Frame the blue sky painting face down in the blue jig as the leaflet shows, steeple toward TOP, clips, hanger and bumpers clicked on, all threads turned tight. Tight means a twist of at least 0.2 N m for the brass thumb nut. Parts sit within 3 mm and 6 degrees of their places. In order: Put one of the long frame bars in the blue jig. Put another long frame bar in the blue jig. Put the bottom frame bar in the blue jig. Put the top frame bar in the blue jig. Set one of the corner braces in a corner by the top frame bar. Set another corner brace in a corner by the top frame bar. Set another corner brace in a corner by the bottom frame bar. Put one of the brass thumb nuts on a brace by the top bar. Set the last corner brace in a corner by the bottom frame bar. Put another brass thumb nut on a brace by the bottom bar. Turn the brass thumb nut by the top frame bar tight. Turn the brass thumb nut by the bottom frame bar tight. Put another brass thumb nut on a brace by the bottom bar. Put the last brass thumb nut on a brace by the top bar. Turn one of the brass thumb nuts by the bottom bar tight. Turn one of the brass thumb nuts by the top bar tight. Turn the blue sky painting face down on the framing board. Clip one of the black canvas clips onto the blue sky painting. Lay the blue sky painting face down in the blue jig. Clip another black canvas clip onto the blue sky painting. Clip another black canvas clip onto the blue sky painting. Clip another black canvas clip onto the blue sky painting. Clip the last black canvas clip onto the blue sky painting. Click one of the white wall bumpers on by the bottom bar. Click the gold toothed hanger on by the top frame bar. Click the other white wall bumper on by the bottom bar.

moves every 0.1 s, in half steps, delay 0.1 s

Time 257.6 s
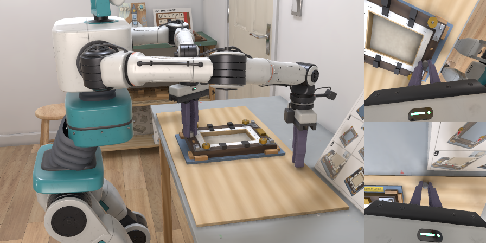C520 R583644542500600500503500400019e526562495 L505637586501600500424501436019e496564660

hold
hold
L500498500
L500482500
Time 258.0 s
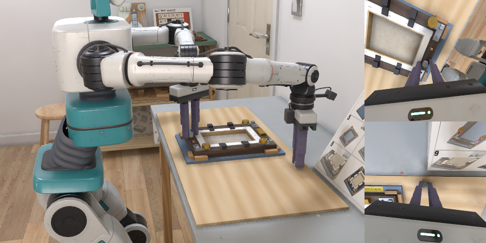C520 R583644542500600500503500400019e526562495 L505637586500600500424501435029e496564660

L497462506500500500540
L489450534500500500540
L480448564500500500540
L472454592500500500540
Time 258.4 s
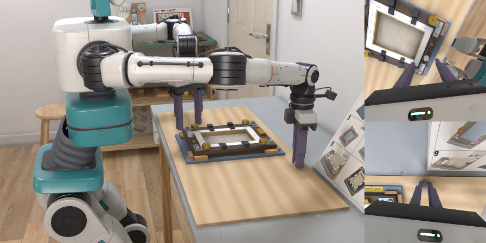C520 R583644542500600500503500400019e526562495 L504629591501600500424501435079e495561664

L465462608499500501539
L461466615
L462466617501500501500
L464466615
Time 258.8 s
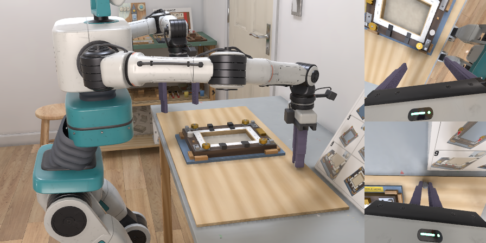C520 R583644542500600500503500400019e526562495 L496620615501600499424500435128e480557685

L465468608e391490572
L469474592
L476478574
L484486551
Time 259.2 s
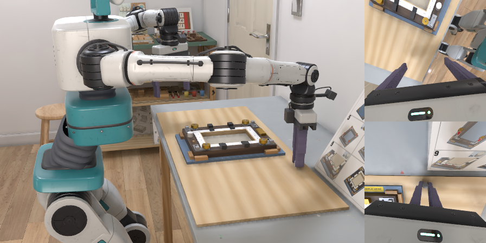C520 R583644542500600500503500400019e526562495 L489613636501600499424500435128e456556702

L489492531
L495496514
hold
hold
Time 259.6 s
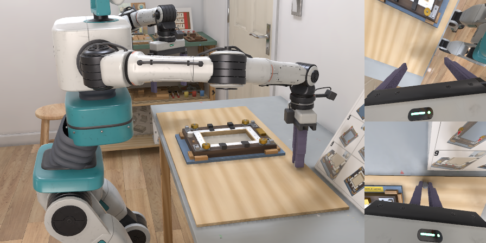C520 R583644542500600500503500400019e526562495 L487612642501600500424500435128e447556705

hold
hold
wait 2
R500482500
R500462500
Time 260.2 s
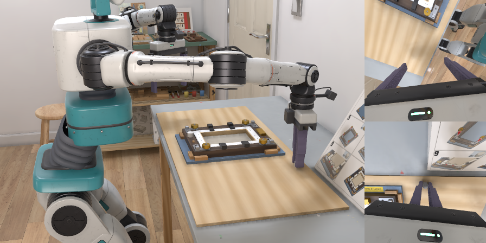C520 R583644542500600500503500400019e526562495 L487612642500600500424500435128e448556705

R496438501
R486424506
R461438518
R434466528
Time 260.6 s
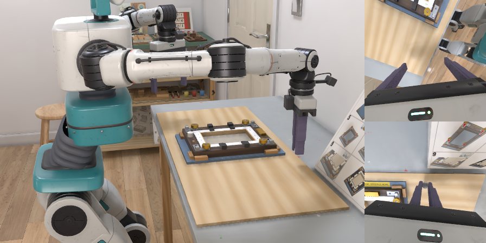C520 R582632542500600500503500400019e526556493 L487612642500600500424500435128e448556705

R411486537
R396496541
R390500544
R389500546e496486496
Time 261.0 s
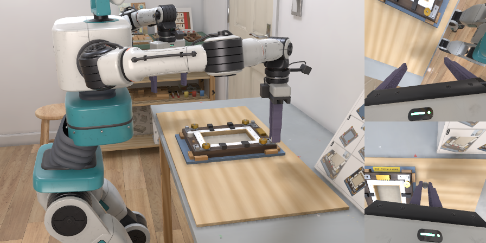C520 R564627550501600500503500400019e523552487 L487612642500600500424500435128e448556705

R389500546e499484504
R389500546e503488514
R390502547e506488523
R390502547
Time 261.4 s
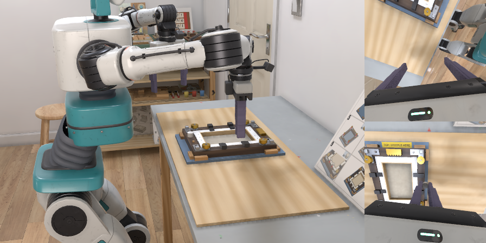C520 R540627560501600500503500400019e523549488 L487612642500600500424500435128e448556705

R388500547
R392502545
R414510537
R441520524 L501500501
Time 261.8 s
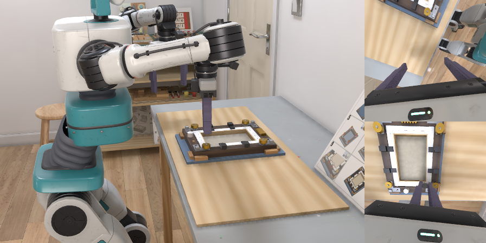C520 R516627570501600500503500400019e525546497 L487612642500600500424500435128e448556705

R470524510
R492520503
R500512500
hold
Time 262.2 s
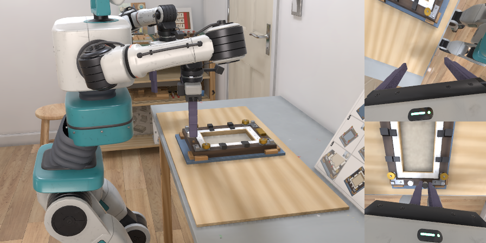C520 R508632573500600500503500400019e526548502 L488612642500600500424500435128e448556705

hold
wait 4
R501504501
R501508501
R500510503
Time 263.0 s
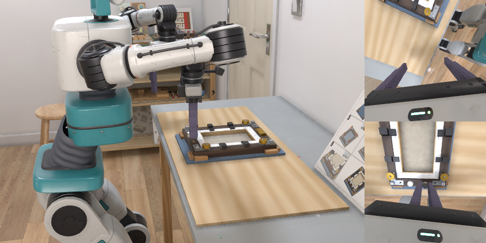C520 R508633573500600500503500400019e526549502 L488612642500600500424500435128e448556705

R500510503
R500510500
R500508500
R500508500
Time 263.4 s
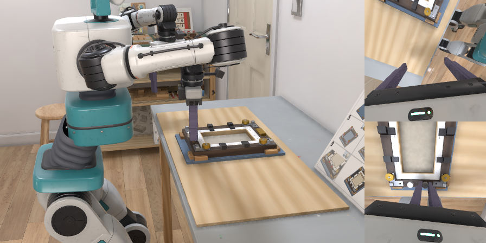C520 R508635573500600500503500400019e527550503 L488612642500600500424500435128e448556705

R500508500500504500500
R500508500500520500500e500496500
R500508500500542500500
R500508500500568500500
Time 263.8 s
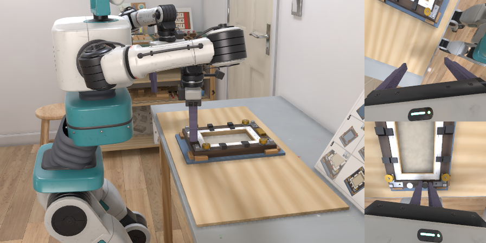C520 R508635573500600500497500400019e527550503 L487612642501600500424500435128e448556705

R500508500500588500500
R500508500500596500500
R500510500500596500500e500498503
R500510500500596500500e500494500
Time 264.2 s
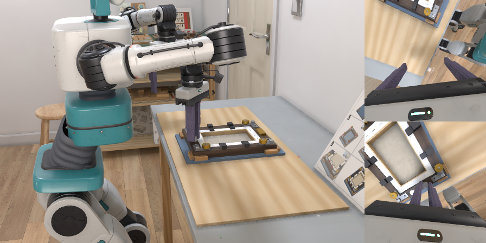C520 R508635573500600500441500419019e527549503 L487612642500600500424500435128e448556705

R500510500500596500500e500496500
R500510500500598500500
R500510500500594500500
R501504501501576499500
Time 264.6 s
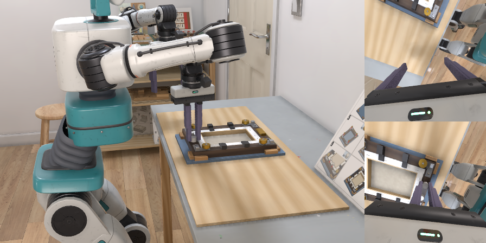C520 R508636573500600500402500478019e526548504 L487612642500600500424500435128e448557705

R500504500501556499500
R501504499500532500500
hold
hold
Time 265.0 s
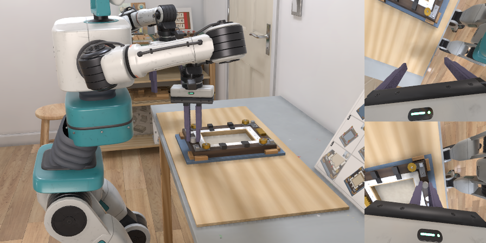C520 R508636574500600500402500519019e526548504 L488612642500600500424500435128e448556705

R501502499500504500500
hold
hold
hold
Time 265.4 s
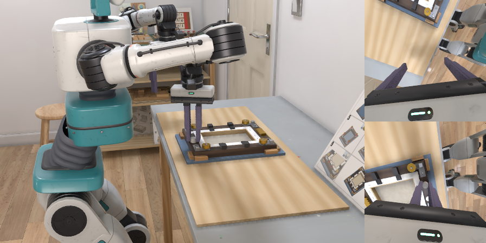C520 R508636574500600500402500520019e526548503 L488612642500600500424500435128e448556705

R501504499500488500500
R501506499500478500500
R500510500500482500500
R500516500
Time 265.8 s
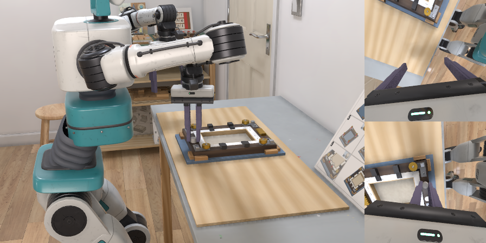C520 R508636574500600501401500511019e526548503 L487612642501600500424500435128e448556705

R499522499
R500528497
R500530497
R501532499
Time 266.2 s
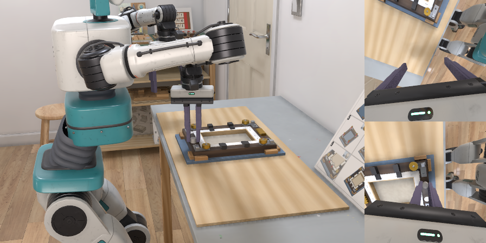C520 R508637574501600501400501510019e526549503 L487612642501600500424501435128e448556705

hold
hold
R500520497e500502508
R500510497
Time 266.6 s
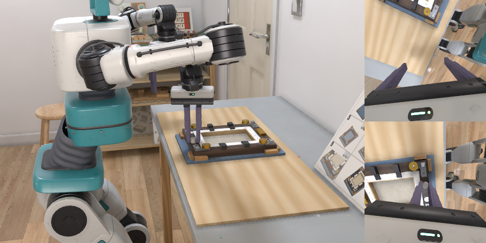C520 R508637574500600501400500510019e527549503 L487612642501600500424501435128e448556705

R500502497
R500494497
R500492497
hold
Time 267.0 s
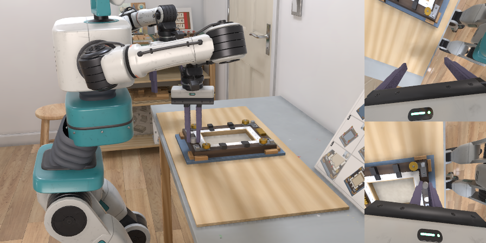C520 R508637573500600501400500510019e526548503 L488612642500600500424500435128e448556705

hold
hold
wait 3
R499502501
R499504501500500500510
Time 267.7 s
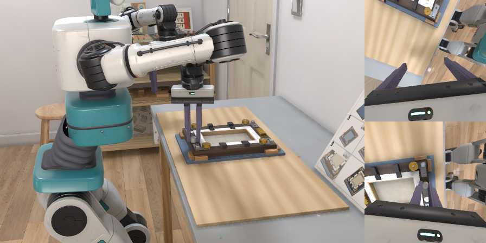C520 R508636573500600500400500510019e526547503 L488612642500600500424500435128e448556705

R500504500
hold
R500500500
R500498500
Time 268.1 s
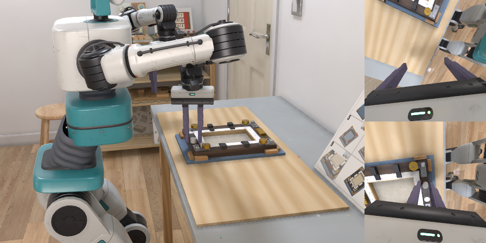C520 R508637573500600501400500510029e526548503 L488612642500600500424500435128e448556705

R500482500
R500464494500500500540
R501452465500498500540
R502448429499498501540
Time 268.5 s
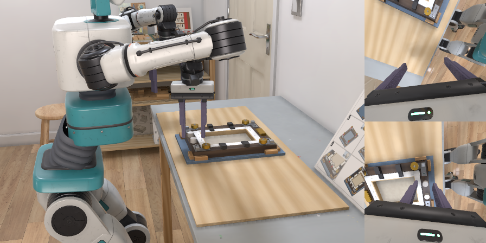C520 R508631572500600501400500509060e526546502 L488612642500600500424500435128e448556705

R504454401500500500540
R504462384500502500539
R502466377e429502370
R502466377497500500500e415508373
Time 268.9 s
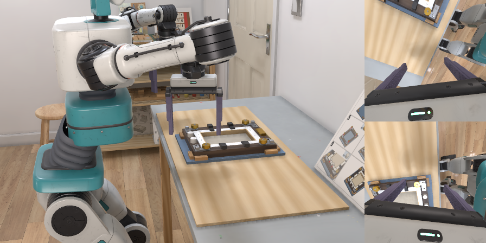C520 R508622550500600501400500510128e517543479 L488612642500600500424500435128e448556705

R502466380
R502468385
R501474401
R502480421
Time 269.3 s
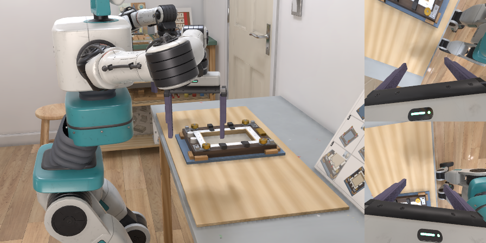C520 R509614525500600502400500509128e496548452 L488612642500600500424500435128e448556705

R502486446
R502492466
R501496484
hold
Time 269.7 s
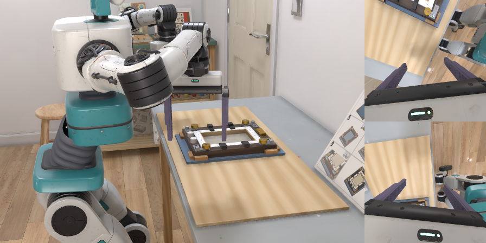C520 R509612514500600501400500509128e484554444 L488612642500600500424500435128e448556705

hold
hold
hold
hold
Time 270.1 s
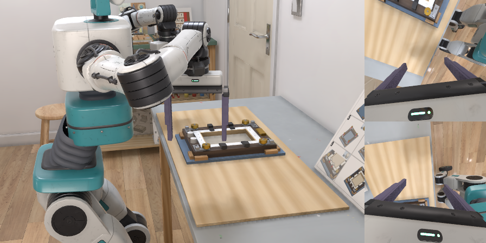C520 R509612514500600500400500509128e484554444 L488612642500600500424500435128e448556705

hold
hold
hold
hold
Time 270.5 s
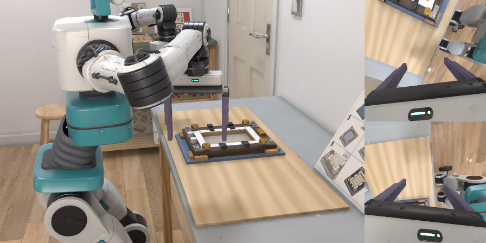C520 R509612514500600500400500509128e484554444 L488612642500600500424500435128e448556705

hold
hold
hold
hold
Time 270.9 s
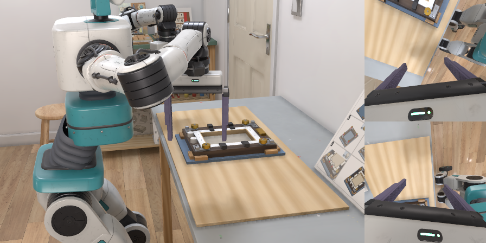C520 R509612514500600500400500509128e484554444 L488612642500600500424500435128e448556705

done
